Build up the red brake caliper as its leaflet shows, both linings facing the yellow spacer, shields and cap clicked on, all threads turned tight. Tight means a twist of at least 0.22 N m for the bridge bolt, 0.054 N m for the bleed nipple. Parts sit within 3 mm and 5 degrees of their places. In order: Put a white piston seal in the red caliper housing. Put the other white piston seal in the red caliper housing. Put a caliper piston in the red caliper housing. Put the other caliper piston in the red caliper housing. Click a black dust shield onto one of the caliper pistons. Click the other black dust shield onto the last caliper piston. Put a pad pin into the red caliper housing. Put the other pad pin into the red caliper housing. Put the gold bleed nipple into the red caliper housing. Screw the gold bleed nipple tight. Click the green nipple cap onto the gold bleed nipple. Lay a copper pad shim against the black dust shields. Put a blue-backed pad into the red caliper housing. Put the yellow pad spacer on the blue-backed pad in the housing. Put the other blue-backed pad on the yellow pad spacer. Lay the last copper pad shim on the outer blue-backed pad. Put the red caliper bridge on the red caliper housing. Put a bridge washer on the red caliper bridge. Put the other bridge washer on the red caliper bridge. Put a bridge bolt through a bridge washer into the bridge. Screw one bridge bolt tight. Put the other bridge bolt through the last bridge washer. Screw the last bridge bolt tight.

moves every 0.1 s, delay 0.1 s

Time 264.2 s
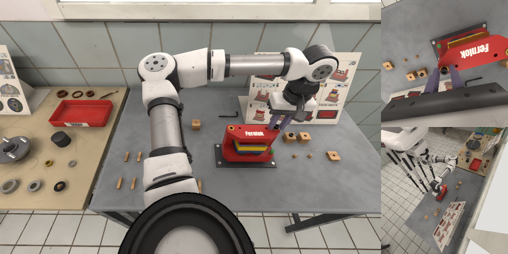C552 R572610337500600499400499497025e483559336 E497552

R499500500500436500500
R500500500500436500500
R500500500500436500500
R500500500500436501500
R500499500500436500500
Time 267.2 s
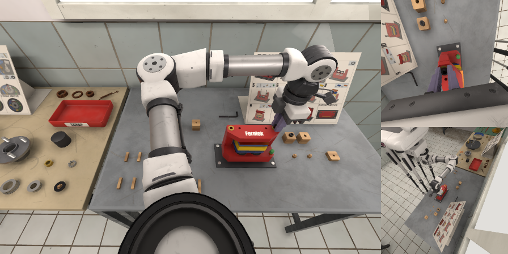C552 R573610337501600499495499400015e482560336 E497552

R499501500500564500500
R499501501500564500500e503513502
R499501501500564500500
R499501501500564500500
R500501501500564499500e501496500
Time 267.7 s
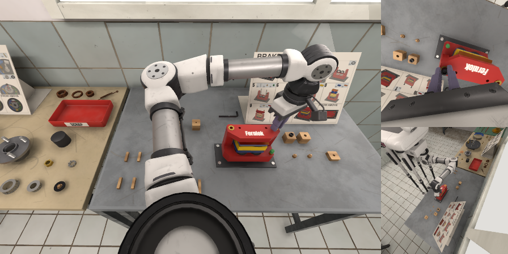C552 R572610336500600498408499462015e483566337 E497552

R500501501500564499500
R500501501500563499500
R500501501501563499500
R500501501500564499500
R500501501500564499500
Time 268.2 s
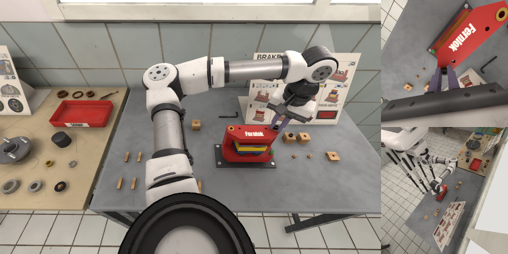C552 R572611336499600499425500566015e484567337 E497552

R501501501500560499500
R501501501500539499500
R501501501500516500500
hold
hold
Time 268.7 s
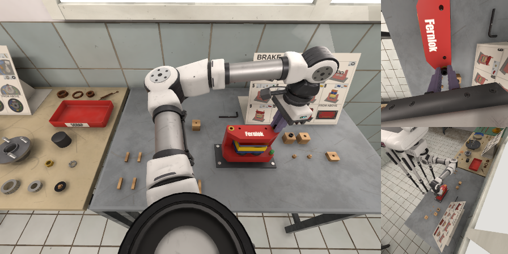C552 R572611337498600499484501599015e485569337 E497552

R500500500500500500500
hold
hold
hold
R500500500500500500510
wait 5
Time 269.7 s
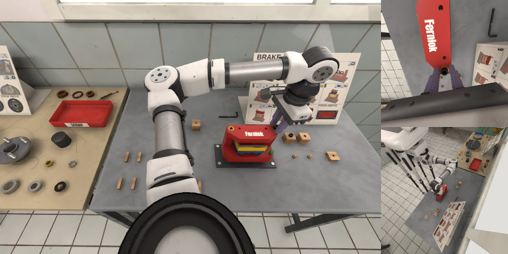C552 R572611337498600499485501599025e485569337 E497552

R500500500500498500500
R501500500500479499500
R501501500500456500500
R500500500500441500500
R500500500500437501500
R500500500500436501500
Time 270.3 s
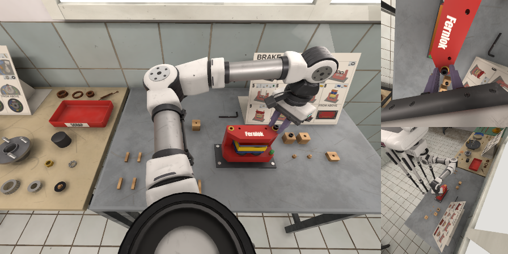C552 R572611337499600499448501585025e484567337 E497552

R501500500500436501500
R501500500501436500500e498494499
R500500500500436500500
R500500500500436500500
R500500500500436501500
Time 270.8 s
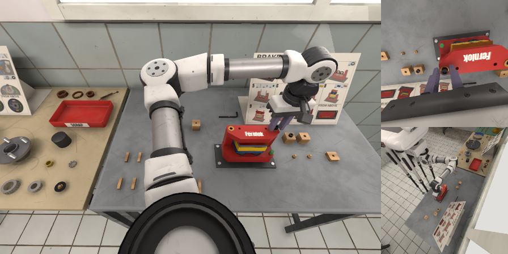C552 R572611336500600499401500490025e483563336 E497552

R500500499500436501500
R500500500500436500500
R499500500500436500500
R500500500500436500500
R500499500500436500500
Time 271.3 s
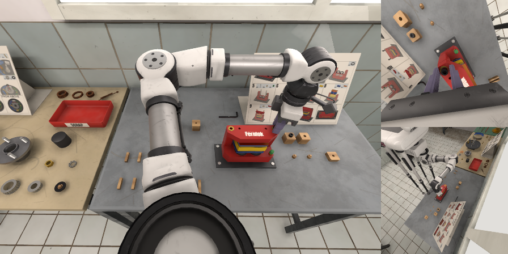C552 R573611336501600499466499406025e482557335 E497552

R500500501500436501500
R500500501500436501500
R500500500500437501500e501485496
R500500500500437500500
R500500500500436500500
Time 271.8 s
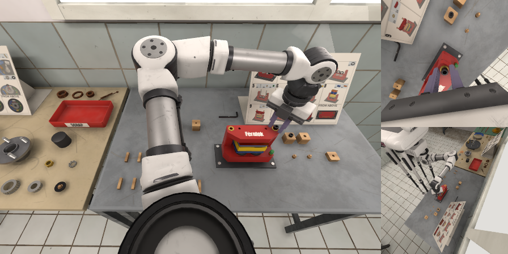C552 R572611337500600500577500437025e483549333 E497552

R500499500501436500500e501493498
R500499500500438501475e501502501
R500500500500456501500
R500500500500480500500
hold
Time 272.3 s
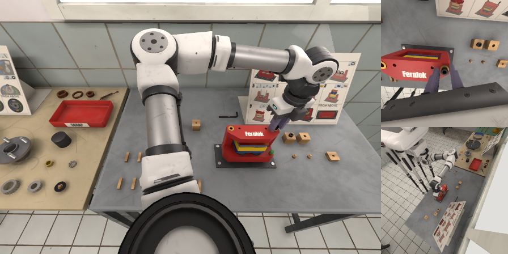C552 R572611337499600500594501534025e483546332 E497552

R500500500500500500500
hold
R500500500500502500500
R500500500500520500500
R500500500500544500500
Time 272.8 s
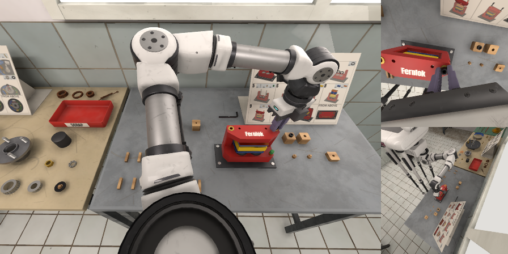C552 R572611336500600500593500536015e483545332 E497552

R500500500500559499500
R500500500500563499500
R500500500500564499500
R500500500500564500500e500520505
R500500500500564500500
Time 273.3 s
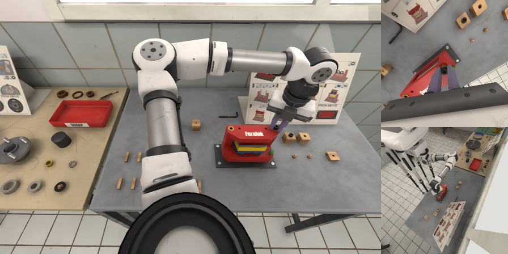C552 R572611336500600500584500446015e482552334 E497552

R500500500499564499500
R500500500499564499500
R500500500499564499500
R500501500500564500500
R500501500500564500500
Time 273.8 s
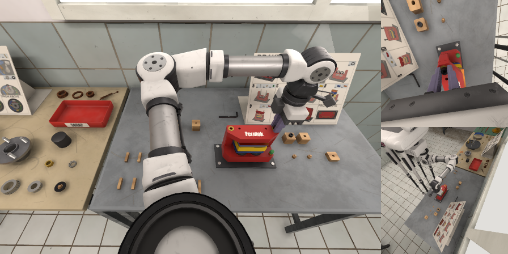C552 R572611337501600499488499401015e482560336 E497552

R500501499500564499500
R500501499499564499500
R500501499500564500500
R500501499500564500500
R500501499500564500500e504513502
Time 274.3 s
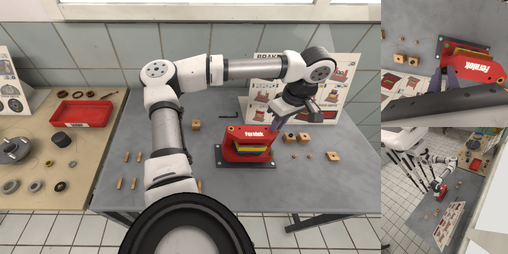C552 R572611337500600499405500468015e483565336 E497552

R500501499499564500500e500499500
R500501499499564499500e500492499
R500501499500564499500
R500501500500564500500
R500501500500562500500
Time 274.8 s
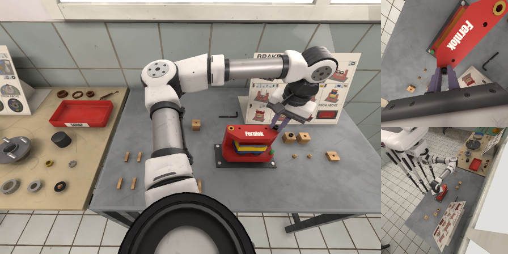C552 R572611337499600499430500571015e484565337 E497552

R500501499500544500500
R500500499500520500500
hold
hold
R500500500500500500510
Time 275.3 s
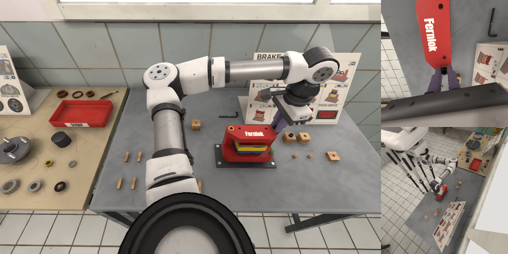C552 R572611337499600500484500599015e484567337 E497552

hold
hold
hold
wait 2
R500500500500498500500
R500500500500480500500
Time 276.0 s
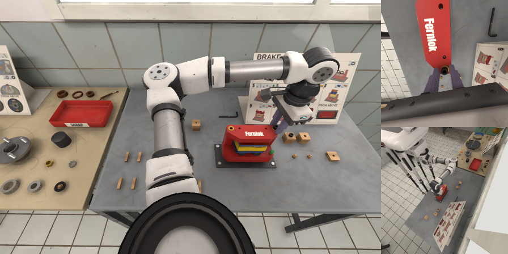C552 R572611337499600500484500599025e484567337 E497552

R500500500500456500500
R499500500500440500500
R500500500500436500500
R500500500500436500500
R500500500500436501500
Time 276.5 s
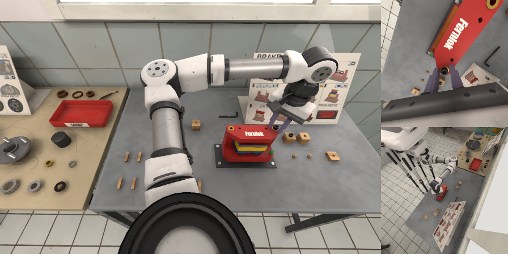C552 R572611336499600499422500563025e484564336 E497552

R500500500500436501500e498493499
R500500500500437500500
R500500500500437500500
R500500500500436500500
R500500500500436500500
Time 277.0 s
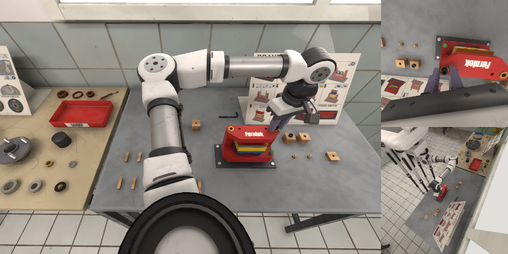C552 R572612336500600499409499458025e483560336 E497552

R500500500500436500500
R500499501500436500500
R500500500500436501500
R500500500500436500500
R500500500500436500500
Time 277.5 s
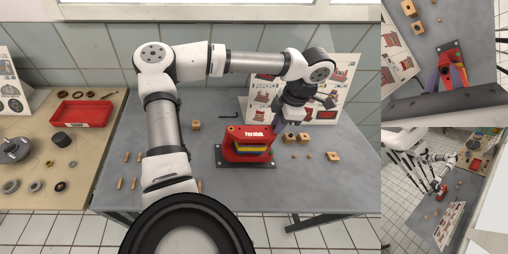C552 R572612337501600499499499400025e482552334 E497552

R500500500500436500500
R500499500500436501500
R500500500500436501500e501497499
R500500500500436500500e501501500
R500501500500437500500e500504501
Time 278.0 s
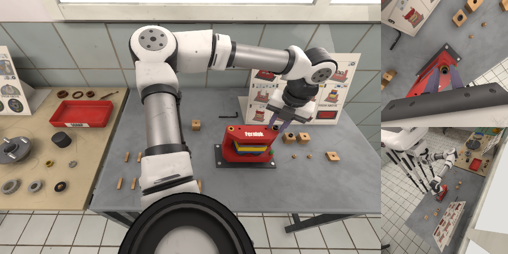C552 R572611337500600500590500456025e483545332 E497552

R500499501500438501475e501501501
R500499500500456501500
R500500500500480500500
hold
R500501500500502500500
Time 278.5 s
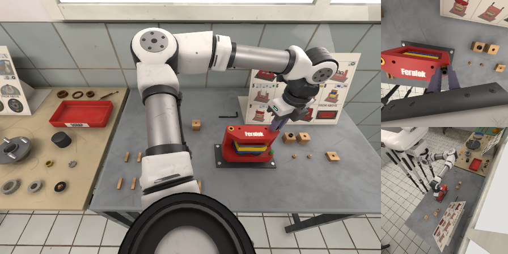C552 R572611337499600500593500537016e483545332 E497552

R500501500500521500500
R500501500500544500500
R500501500500559499500
R500501499500564499500e497520505
R500501499500565499500
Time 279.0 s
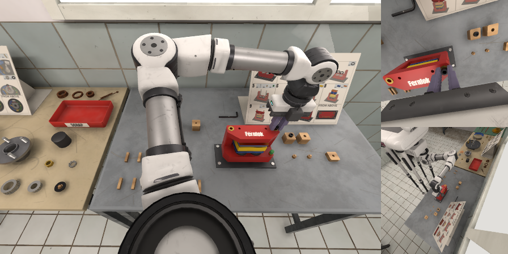C552 R572611337500600500599500488015e483549333 E497552

R500501499500565500500
R500501499500564500500
R499501499499564500500
R499501500499565500500
R499501500499565499500
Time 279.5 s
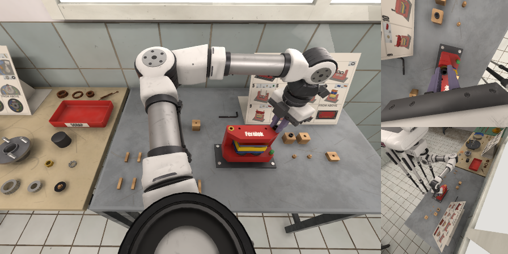C552 R573611337501600500533500406015e482557335 E497552

R499501500499565499500
R499501500500564500500e502516503
R499501500500564500500
R499501500500564500500
R499501500500564500500
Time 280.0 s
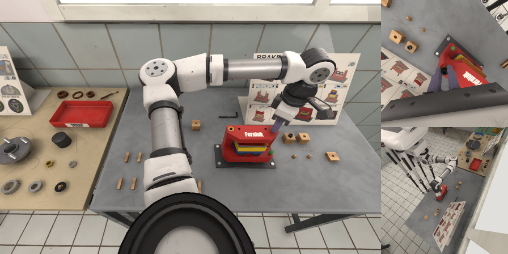C552 R572612336501600499428500430015e483564336 E497552

R500501500500563500500
R500501500500563500500
R500501500500564499500
R500501501499564499500e499494499
R500501501500564500500
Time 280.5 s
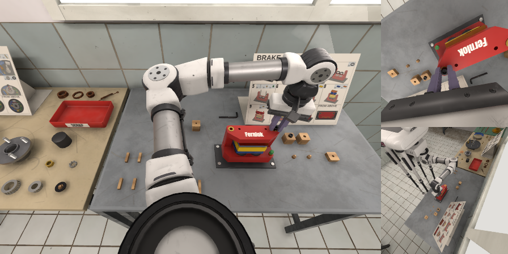C552 R572612336499600499406500534015e484568337 E497552

R500501501500564500500
R500501500500563499500
R500501500500544499500
R500501500500520500500
hold
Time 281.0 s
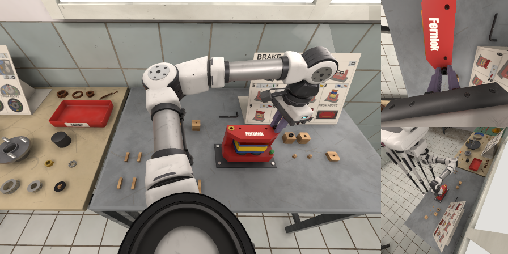C552 R572611337499600500480500598015e484567337 E497552

hold
R501501500500500500510
hold
hold
hold
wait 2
